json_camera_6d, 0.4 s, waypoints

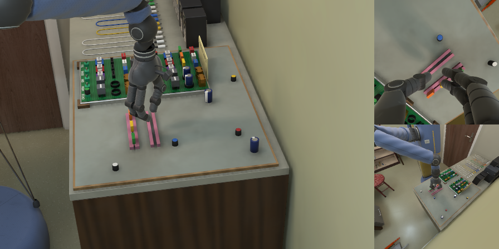R -112 -42 1792, 1 80 59, -60 48 -64, 22, tips 0 -23 177, 15 21 178, -15 22 178. Base. Camera 1112, -3 -81 -59
{"arm": {"position": [-0.112, -0.042, 1.792], "rotation": [0.803, 0.347, -0.485, -0.596, 0.482, -0.642], "gripper": 0.022, "thumb": [0.000, -0.023, 0.177], "index": [0.015, 0.021, 0.178], "middle": [-0.015, 0.022, 0.178]}, "base": [0.000, 0.000, 0.000]}

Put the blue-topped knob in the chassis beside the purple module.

{"arm": {"position": [-0.033, 0.008, 1.756], "rotation": [0.807, 0.333, -0.488, -0.590, 0.487, -0.644], "gripper": 0.022, "thumb": [0.000, -0.023, 0.177], "index": [0.015, 0.021, 0.178], "middle": [-0.015, 0.022, 0.178]}, "base": [0.000, 0.000, 0.000]}
